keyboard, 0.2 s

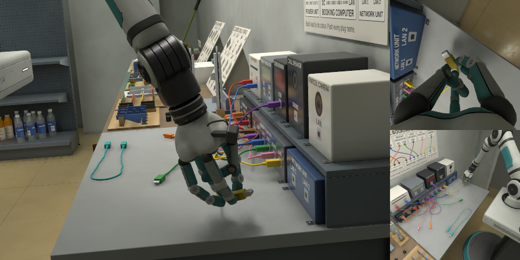R 39 322 877, 38 93 4, -86 33 37, 30, tips 0 28 100, 13 -4 147, 12 17 147, -13 16 147, -14 -6 148. Base. Camera 379, -2 23 97, 100 7 0

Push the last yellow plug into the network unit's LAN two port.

> d28 f12 w7 k6 q14 j1 x1
